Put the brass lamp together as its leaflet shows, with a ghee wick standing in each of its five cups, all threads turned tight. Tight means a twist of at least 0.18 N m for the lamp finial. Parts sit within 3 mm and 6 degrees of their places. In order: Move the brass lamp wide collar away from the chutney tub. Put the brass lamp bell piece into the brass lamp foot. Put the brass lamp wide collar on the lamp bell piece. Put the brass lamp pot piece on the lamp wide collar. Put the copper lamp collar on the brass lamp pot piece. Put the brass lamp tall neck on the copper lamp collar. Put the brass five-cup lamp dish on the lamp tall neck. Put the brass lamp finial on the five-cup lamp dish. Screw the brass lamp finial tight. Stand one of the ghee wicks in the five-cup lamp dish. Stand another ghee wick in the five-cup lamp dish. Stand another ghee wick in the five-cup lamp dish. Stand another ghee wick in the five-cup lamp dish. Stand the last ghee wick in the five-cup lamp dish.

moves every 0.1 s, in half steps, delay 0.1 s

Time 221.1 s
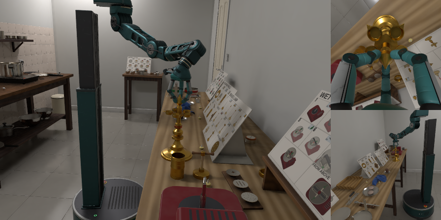C515 R521564529500600500594500535023t500480652i516509651m483510651e491510582

hold
R498500501500500500500t500509496i490494495m511493495
R498500501500496500500t500501500i499499500m501499500
R498500501500494500500t500499500i501500500m499500500
R499500503500494500500t500498500i501501500m499501500
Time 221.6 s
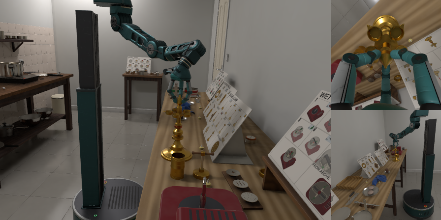C515 R521564529500600500593500537024t500480652i517510651m482510651e491510582

R501502502500476500500t500498499i501501499m499501499
R500502500500434500500t500497500i502501500m499501500
R500500500500402500500i502501500m498501500
R499498503498392501500m499500500
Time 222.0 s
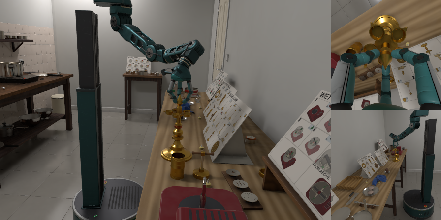C515 R521565529500600500581500559029t500477652i519511651m480512651e489517585

R498498501498390501500t500498500i503502500m498501500
R497500499500392500500t500498500i503502501m498501501
R497500499500392500500t500498500
R497500499499390498500i502501501
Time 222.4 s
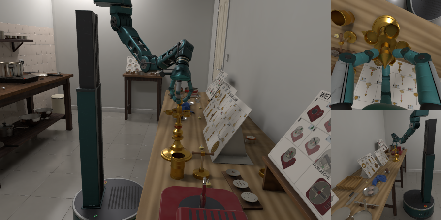C515 R521564529499600500501500600035t500474652i522513652m478513652e479533591

R500500500499412498500
R500500500499456498500
R498500501500488500500m499500500
hold
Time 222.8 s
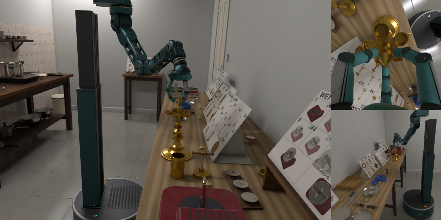C515 R521564529500600499452501588037t500473652i523513652m477513652e474536591

hold
R500500500502504499500t500504500i496498500m504498500
R500500500502506499500
R500500500500508500500t500504500i496498500
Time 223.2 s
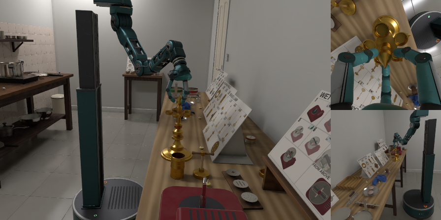C515 R521564529500600499453501588034t500475652i522513652m478513652e474536590

R500500500500514500500t500504500i496498500m504498500
R501502502501550502500t500505498i493496497m508496497
R499502503501588502500t500513494i483490491m517490491
R501500502500606500500t500515493i482490490m518489490
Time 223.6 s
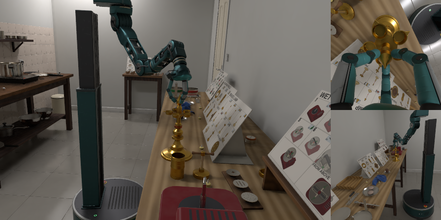C515 R521565529500600500479500598025t500478652i517510652m482510652e478534591

R500500500498610501500t500517492i483490490m518489489
R500500500498610501500t500519491i482489489m520488488
R499500498500608500500i482489490
R499500498501606502500i483490490
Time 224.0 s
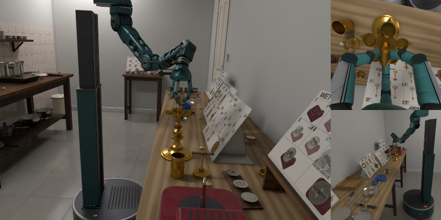C515 R521564529500600499557500582022t500478652i515509650m483510651e487523587

R500500496501600502500i484490491m519488489
R496500497501568502500
R496502497500530500500
R497502499t500516492i484490491m518488489
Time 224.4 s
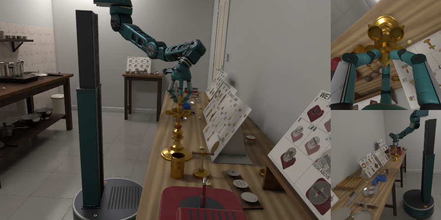C515 R521564529499600500593501536022t500479652i515509651m483510651e491510582

Rt500516493i485490492m518488490
Rt500513494i487492493m515490492
R497502499500498500500t500506498i495496497m507496497
R497502499500494500500t500499500i500500499m500500499
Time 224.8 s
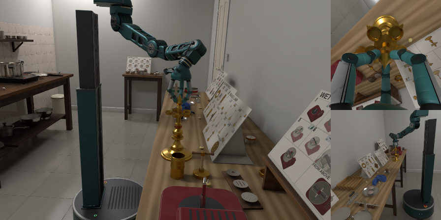C515 R521564529499600500594501535023t500479652i515509651m483510652e491509582

R497502499500494500500i501500500m499500500
R497502499501490497500t500498500i501501500m499501500
R499502498501458497500t500498500i501501500m499501500
R500502500500416500500t500497500i502501500m498501500
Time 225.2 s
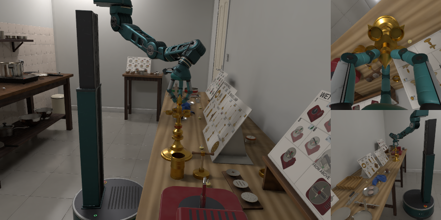C515 R521564529500600500590500543027t500477652i518510651m480511652e491511582

R501502502500394500500i502501500
R498500501500392500500
R498500501499392498500t500499500i503502500m498501500
R498500501499390498500t500499500i503502500
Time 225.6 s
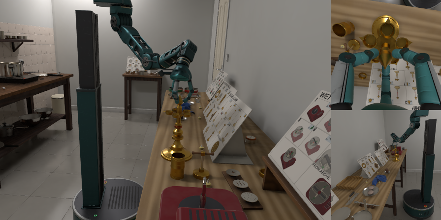C515 R521564529500600500524500597032t500474652i520512651m479512652e482530590

R498500501500390500500t500499500i503502501m498501500
R499500498500394500500
R499500498499428498500
R500500500499472498500t500499500
